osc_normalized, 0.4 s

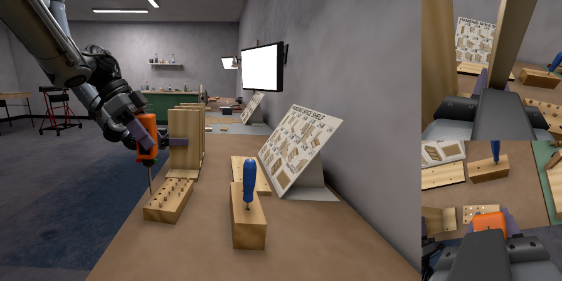R 349 -210 1083, 54 -21 -82, -35 -93 0, 46. L 485 48 997, 93 -37 1, -37 -93 0, 22. Base. Camera 333 -717 1227, 30 91 -28, 95 -31 2

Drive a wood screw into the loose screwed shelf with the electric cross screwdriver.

[-0.016, 0.000, -0.016, 0.000, 0.000, 0.000, 0.23, 0.000, 0.000, 0.000, 0.000, 0.000, 0.000, 1.00, 0.000, 0.000, 0.000]
